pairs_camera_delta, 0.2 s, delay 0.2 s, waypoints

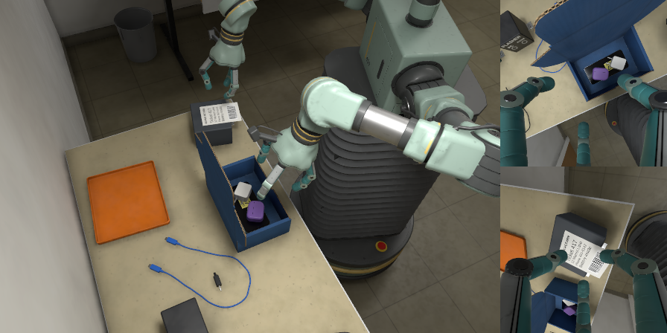R -83 -227 1181, -22 69 69, 97 11 20, 51, tips 0 -33 147, 29 17 147, -29 17 147. L 52 29 893, -34 60 73, -43 -78 45, 93, tips 0 59 147, 45 -26 147, -45 -26 147. Base. Camera 978, 1 -58 -81

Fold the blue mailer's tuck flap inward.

R: position x=-50 y=+29 z=-46 rotation rx=-4.1 ry=-18.8 rz=-9.3 grip=-1 thumb thumb_x=+0 thumb_y=+0 thumb_z=+0 index index_x=+0 index_y=+0 index_z=+0 middle middle_x=+1 middle_y=-1 middle_z=+0 | L: position x=-69 y=-44 z=-43 rotation rx=+0.3 ry=-20.1 rz=-3.9 grip=-31 thumb thumb_x=+0 thumb_y=-13 thumb_z=+0 index index_x=-16 index_y=+9 index_z=+0 middle middle_x=+16 middle_y=+9 middle_z=+0 | base forward=+0 left=+0 turn_left=+0.0
